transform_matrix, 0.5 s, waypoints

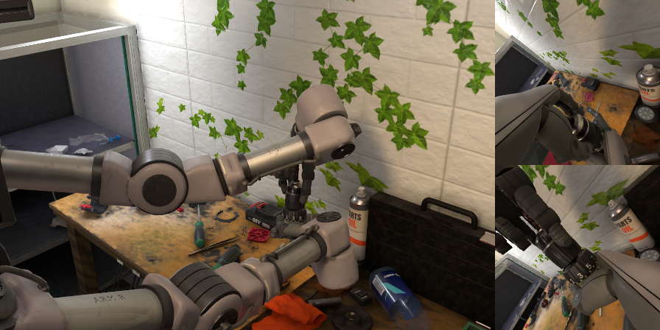R 621 177 854, -46 87 -15, 88 44 -15, 1, tips 29 60 104, 26 108 122, 5 43 111, -11 54 122, -40 102 103. L 659 144 939, -12 -9 -99, -14 -98 11, 49, tips 15 -15 124, 23 -78 125, 5 -78 125, -11 -40 66, -27 -37 59. Base. Camera 98 -654 1462, 44 79 -43, 86 -50 -3
right matrix: 0.068 0.883 -0.465 0.621 0.205 0.444 0.872 0.177 0.976 -0.155 -0.151 0.854; gripper: 0.001; thumb: 0.029 0.060 0.104; index: 0.026 0.108 0.122; middle: 0.005 0.043 0.111; ring: -0.011 0.054 0.122; little: -0.040 0.102 0.103
left matrix: 0.982 -0.145 -0.124 0.659 -0.156 -0.984 -0.090 0.144 -0.109 0.108 -0.988 0.939; gripper: 0.049; thumb: 0.015 -0.015 0.124; index: 0.023 -0.078 0.125; middle: 0.005 -0.078 0.125; ring: -0.011 -0.040 0.066; little: -0.027 -0.037 0.059
base: 0.000 0.000 0.000

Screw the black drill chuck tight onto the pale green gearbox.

right matrix: 0.064 0.883 -0.465 0.622 0.210 0.443 0.871 0.177 0.976 -0.154 -0.157 0.854; gripper: 0.000; thumb: 0.028 0.072 0.093; middle: 0.005 0.040 0.109; little: -0.040 0.102 0.104
left matrix: 0.982 -0.144 -0.122 0.659 -0.155 -0.984 -0.091 0.144 -0.107 0.108 -0.988 0.939; gripper: 0.041; thumb: 0.015 -0.019 0.124; index: 0.023 -0.073 0.125; middle: 0.005 -0.074 0.125; little: -0.027 -0.038 0.059
